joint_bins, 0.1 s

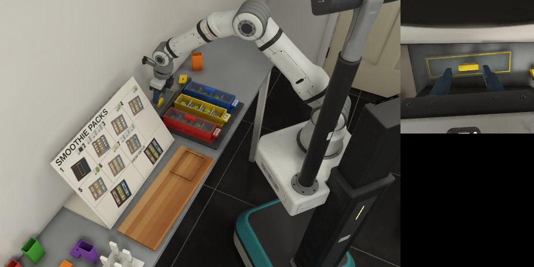R joints -45 43 88 0 39 0, 515 455 909, 12 12 -98, 71 -71 0, 57. Torso joints 505. Base. Camera -616 748 2003, 61 -25 -75, -38 -92 0

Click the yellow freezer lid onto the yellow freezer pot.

128 131 127 128 126 127 132 128 128 128 128
